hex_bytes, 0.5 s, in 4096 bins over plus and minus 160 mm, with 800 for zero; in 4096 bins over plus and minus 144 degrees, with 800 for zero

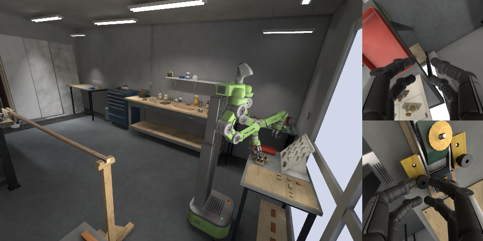R 747 717 1309, 13 97 -23, 62 -26 -74, 19, tips 18 -17 146, 18 18 146, -18 10 144, -18 -8 143. L 1081 631 1581, 0 100 0, 89 0 46, 26, tips 18 21 146, 18 -21 147, -18 -21 147, -18 21 147. Base. Camera 766, 3 32 95, 100 -8 0

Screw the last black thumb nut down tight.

85674F7F486A802B01F958008008008008008008008008008007FF80C800800800800800800CC2800800800800800800800800800800800800800800800
